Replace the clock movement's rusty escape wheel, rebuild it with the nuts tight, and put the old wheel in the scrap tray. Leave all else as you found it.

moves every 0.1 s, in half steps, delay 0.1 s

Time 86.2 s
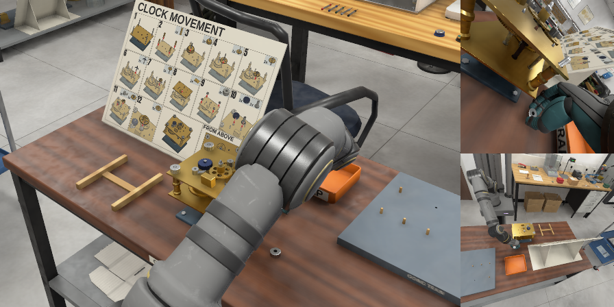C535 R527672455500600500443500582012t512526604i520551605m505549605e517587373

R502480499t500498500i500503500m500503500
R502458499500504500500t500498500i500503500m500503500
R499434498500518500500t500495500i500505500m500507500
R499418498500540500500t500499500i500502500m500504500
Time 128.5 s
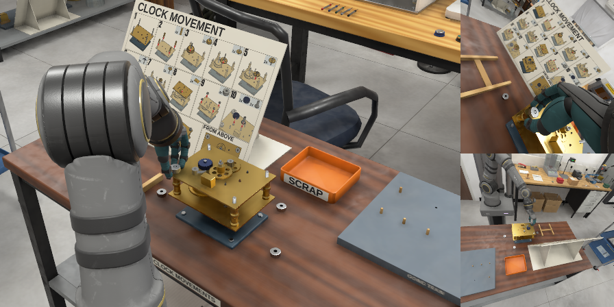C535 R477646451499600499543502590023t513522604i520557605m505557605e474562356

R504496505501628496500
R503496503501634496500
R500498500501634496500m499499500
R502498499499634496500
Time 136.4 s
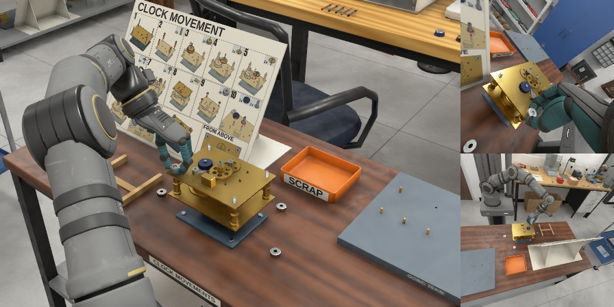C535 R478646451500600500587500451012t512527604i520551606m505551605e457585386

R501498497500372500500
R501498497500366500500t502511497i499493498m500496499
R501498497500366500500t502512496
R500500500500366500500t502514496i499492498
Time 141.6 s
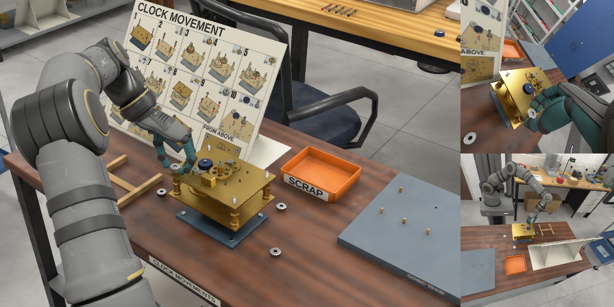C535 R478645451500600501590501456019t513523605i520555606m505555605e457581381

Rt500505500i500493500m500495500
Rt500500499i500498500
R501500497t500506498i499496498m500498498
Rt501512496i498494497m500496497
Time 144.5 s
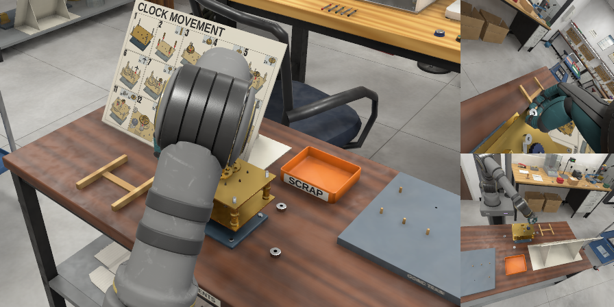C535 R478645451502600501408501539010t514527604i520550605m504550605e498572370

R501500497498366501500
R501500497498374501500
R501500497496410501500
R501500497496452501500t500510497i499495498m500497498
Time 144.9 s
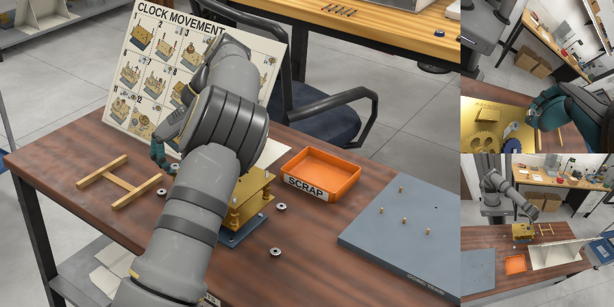C535 R478645451501600502410501456010t514527604i520550605m505550605e499590389

Rt500504499i500498499m500499499
R501500497498504501500t500499500i500501500m500501500
R501498497500544500500t500499500i500501500
R501498497500586500500t500498500i500502500m500502500
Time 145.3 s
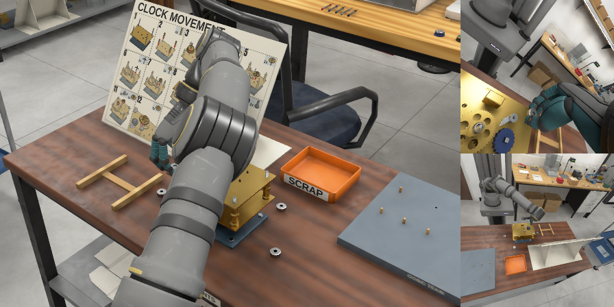C535 R478645451500600500416500445012t514526605i520551605m505551605e498592390

R501498497500618500500t500498500i500503500m500503500
R501498497501630502500t500497500i499504500m500504500
R501498497501634502500
R503498497501636502500t500499500i500503500m500503500
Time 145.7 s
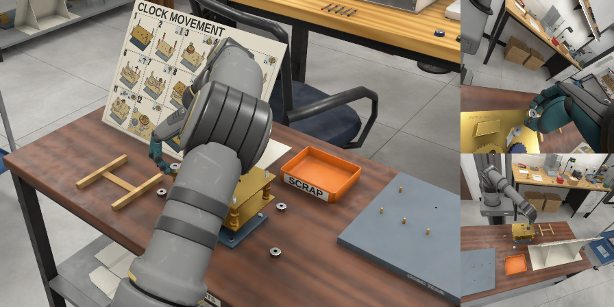C535 R478645451501600500400501499018t514523605i520554605m505554605e502580379

R503500497501636502500
R503500497500634500500
R504498499502626499500t499500500
R504498499502618499500
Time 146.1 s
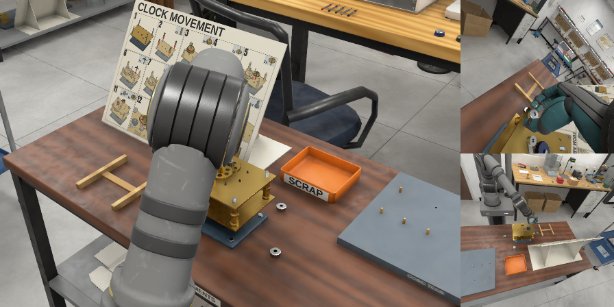C535 R478646451501600499429501570022t513522605i520557605m505557605e494567364

R502498499502608499500
R500496500503596501500e435486475
R499496503503588501500
R499494503502586499500e444496495
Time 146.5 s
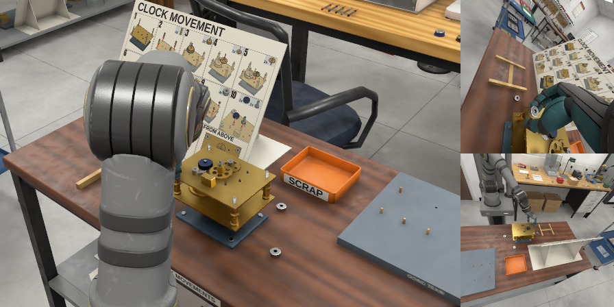C535 R478646451500600498493502600022t513522605i520557605m505557605e480562356

R501496502502590499500
R501496502501596497500
R503496503503606497500e446514528
R504494505503620495500
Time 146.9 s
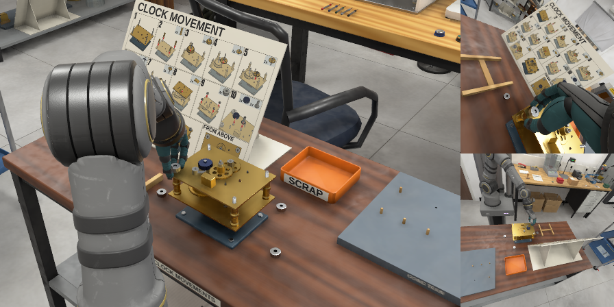C535 R477646450498600498537502593023t513522605i520557605m505557605e474562356

R504494505501628496500
R503494503501634496500
R503496501499634496500
R500498500499634496500
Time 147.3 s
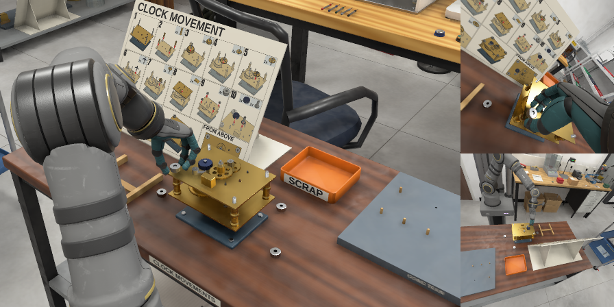C535 R478645451498600500589502545023t513522605i520557605m505557605e464567365

R500500500499634498500
R499500498499634498500t500501500i500499500
R499500498497606499500t500506500i500494500m500495500
R501500497497564499500
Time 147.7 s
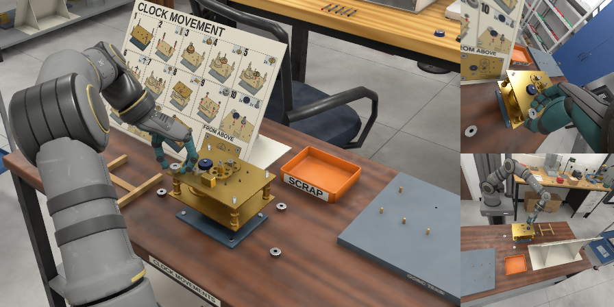C535 R478645451499600501595501468022t513522605i520557605m505557605e457579380

R501500497498526501500t500505500i500494500m500495500
Rt500500499i500494500m500495500
Ri500499500m500495500
Rm500497500
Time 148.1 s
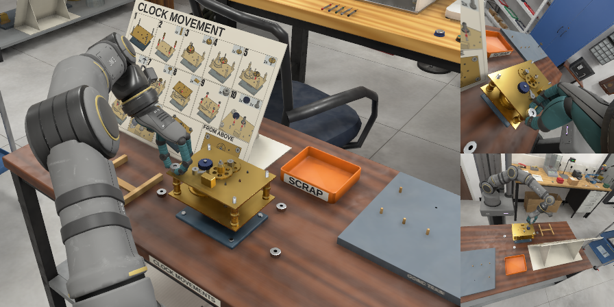C535 R478645451500600500582500443014t512525605i520551606m505551606e458586386

Rt501508499i499496499m500499499
Rt501513497i499493498m500497498
R500500500500490500500
R502500499500454500500m500496498
R502498499500414500500
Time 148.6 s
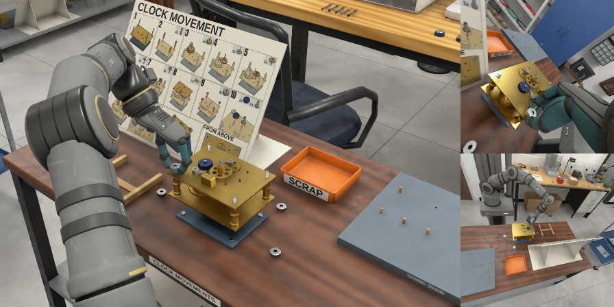C535 R478645451500600500584500446011t512526604i521550606m505550605e458585386

R502498499500384500500i498493497
R502498499500374500500
R500500500500370500500t502512497i498492497m500496498
R500500500500370500500t502513496
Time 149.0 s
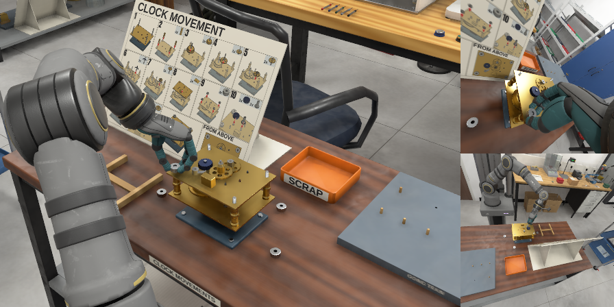C535 R478645451500600500600500508011t512526604i520550606m505550605e458574374

R499500498500370500500t502514496i499491497m500495498
R499500498500372500500
R499500498501378502500
R499500498499382503500
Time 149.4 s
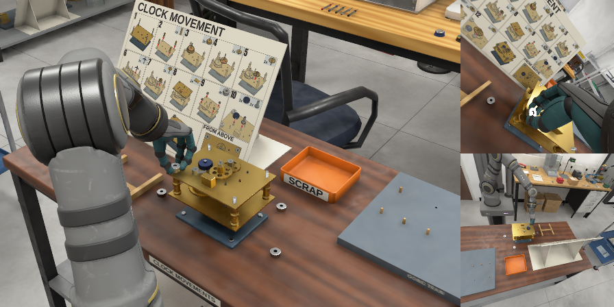C535 R478645451500600499560501580010t512528604i521551606m505550605e470563359

R497500499501394502500
R499500498500404500500e551494488
R499500498502414499500i497489497m499492497
R499502498500414500500
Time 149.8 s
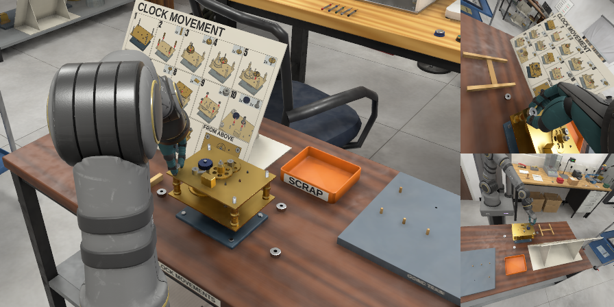C535 R478645451501600499506501600010t512528604i521552606m505551605e478562355

R499502498499412503500e556510518
R499500498499408504500
R499500498499396504500
R499500498499384504500
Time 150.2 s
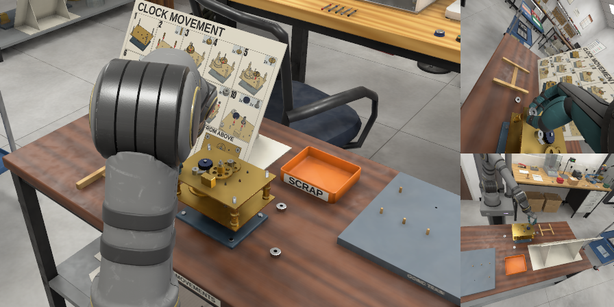C535 R478645451502600500461501592010t512528604i520552606m505551605e484563358

R499500498497374505500
R499500498497374505500
R501500497497394505500
R501498496497420505500t504513496i499490496m500495497
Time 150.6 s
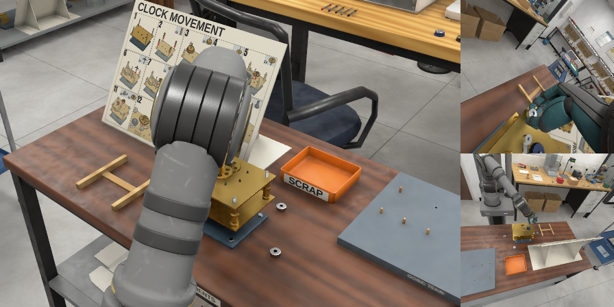C535 R478645451502600501410501544010t511527604i520550606m505549605e496570367

R501494497497440503500
R501492497499452503500
R503492497498466501500
hold
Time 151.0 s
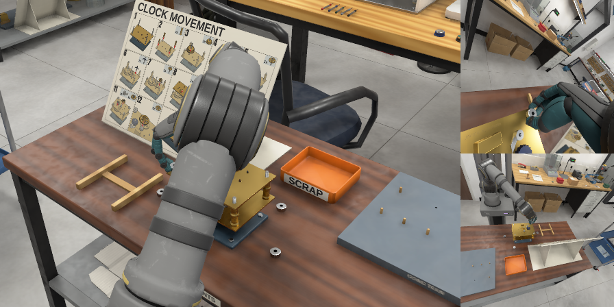C535 R478644451501600501400501507010t512527605i520550606m505549604e501578377

hold
hold
hold
R499482496
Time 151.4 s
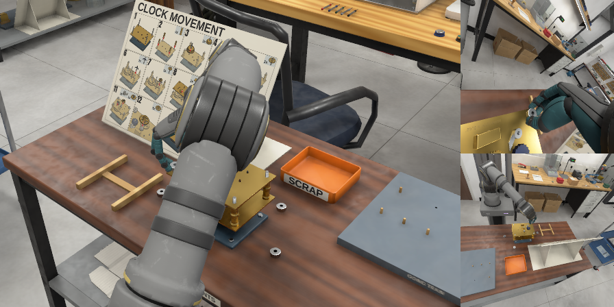C535 R478644451501600500400501504011t512527605i520550606m505549604e501578377

R494468496499508503500
R475466495501538502500
R459482496501570502500t503510497i498492498m501498500
R451502497500594500500
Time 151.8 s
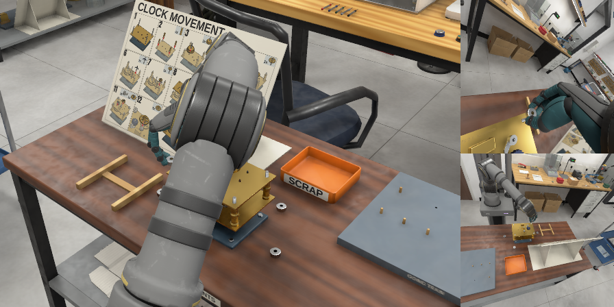C535 R476640451500600500401500515010t513527605i521550606m505549604e500576375

R455520496500604500500t502511496i498491497
R463538497501608502500t502513496i498490496m500496498
R472552496501608502500t502514496m499495498
R478558497500606500500
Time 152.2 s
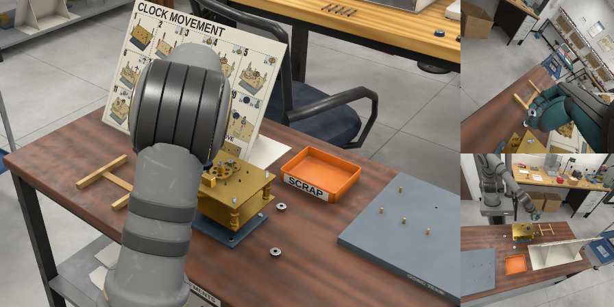C535 R468644451501600499427501568011t513527604i520550606m506549605e491567364

R482560497502602499500
R485552499502590499500m500497499
R485544499504578501500
R485538500503568501500
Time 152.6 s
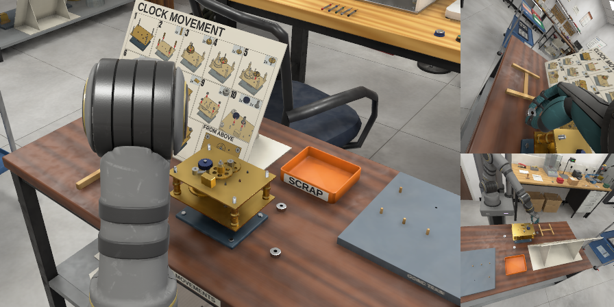C535 R465655450501600498475502597010t513527605i520551606m505549605e482564361

R485538500502566499500e411510510
R488540502502568499500e399518511
R488540502501572497500e390528512
R490540503503570497500e390536512
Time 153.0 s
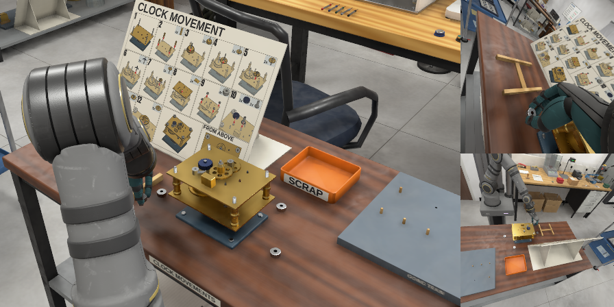C535 R462662450499600498515502599010t513527605i520551606m505549605e468565362

R490540503503564497500
R494540502503550497500
R498538501
R500532500
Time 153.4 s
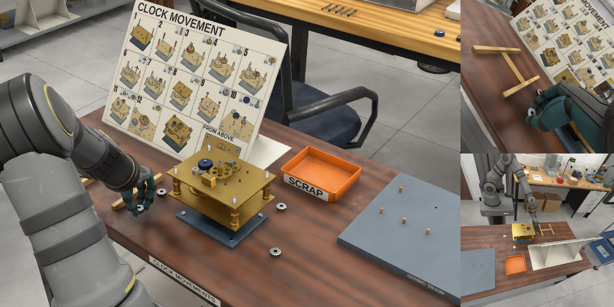C535 R460669450500600500548501588010t513527605i520551606m505549605e452571365

hold
Rt501514495
hold
Rt501509497i499492497m500498499
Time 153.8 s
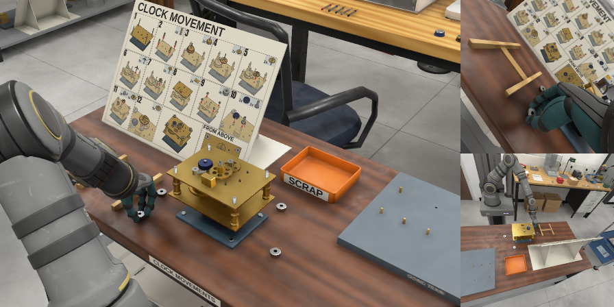C535 R460672450500600500550500587010t513527604i520551606m505549605e448574366

hold
Rt501507498i499494498m500499499
Rt500503500i499498500m500499500
Rt500501500i499501500m500501500
Rt500499500i500502500m500501500
R502498499t500499500i500502500m500502500
R502480499t500498500i500502500m500503500
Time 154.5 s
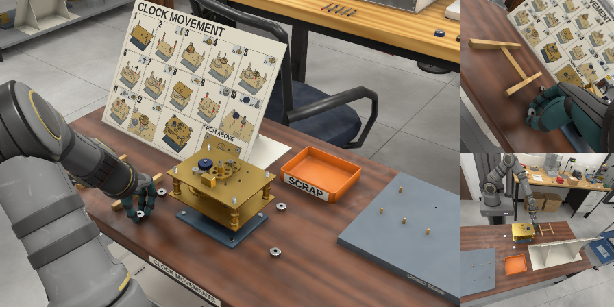C535 R460672450500600500550500587013t512525605i520552606m505550605e448574366

R502458499i500502500m500502500
R504436499500502500500t501495500i500506500m500506500
R504418501500504500500t501499499i500502499m500503500
R504392501502506499500t501499499i500502499m500503500
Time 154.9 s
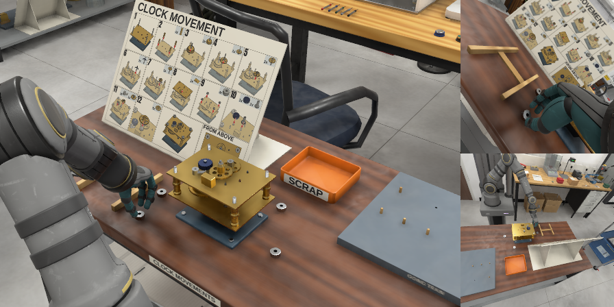C535 R460667450500600500550500587019t512523605i520555606m505554605e451571364

R504366501502508499500t500501500
R504346499502508499500
R510344499501510497500t500499500
R546368498503510497500t500504499i499498500m500498500
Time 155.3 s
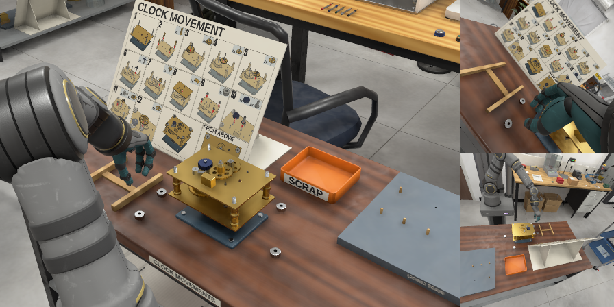C535 R460646450500600501553499585022t513522604i520557605m505557605e460565356

R587402497503510497500t500501500i500499500m500499500
R628444495503510497500
R651476494501510497500m500501500
R658504494501510497500t500499500
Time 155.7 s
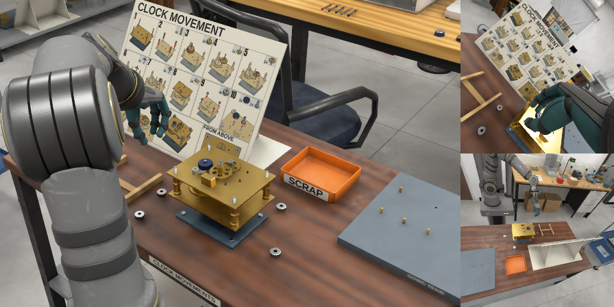C535 R472627450502600503558496581020t513524604i520556605m505555605e470561350

R646522495501510497500
R604544496504510499500
R558560498
R521564500502504499500
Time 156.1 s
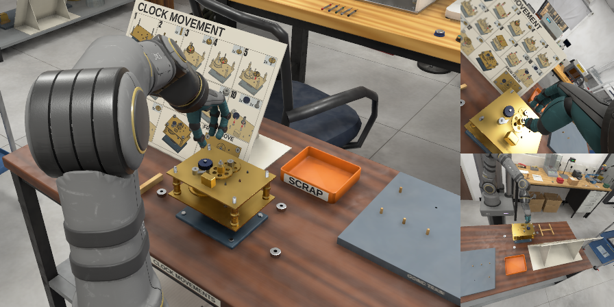C535 R496630449503600504563495578021t513523604i520556605m505556605e474561350

R506558500
R502552499
R502546499e473510521
R502532499
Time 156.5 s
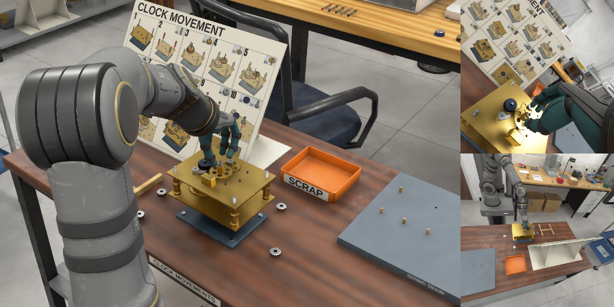C535 R498640449504600504564494577021t513523604i520556605m505556605e470562355

Rt500502500i500498500m500498500
Rt500504500i500496500m500496500
Rt500504500m500496500
Rt500504500i500496500m500495500
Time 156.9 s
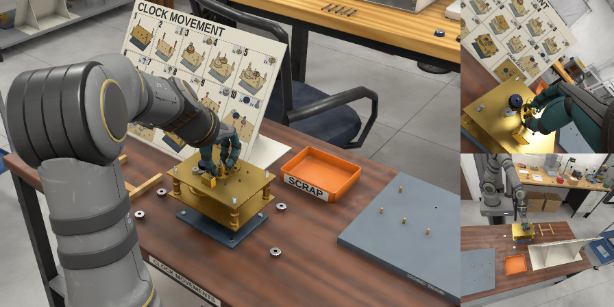C535 R498644449504600505564494577018t513524604i520554605m505555605e467563357

Rt500504500i500496500m500495500
Ri500496500m500495500
Rt500504500i500496500m500495500
Rt500501500i499500500m500499500
